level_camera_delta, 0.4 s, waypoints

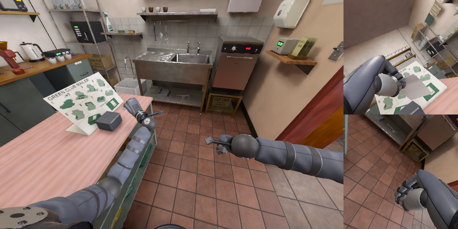R 232 494 314, -1 100 0, 22 0 97, 0, tips 15 41 124, 21 51 126, 4 50 125, -12 51 122, -28 53 109. L -256 403 581, -62 47 63, 32 88 -34, 0, tips 15 -43 123, 17 -51 126, 7 -45 63, -10 -42 56, -22 -42 51. Base. Camera 592, 0 64 77, 100 0 0

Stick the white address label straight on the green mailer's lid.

Rt501503500i500497499m500500500r500500500l500500500 L560498503500536500500t506468481i509541473m500500500r500500500l500500500 B500500500
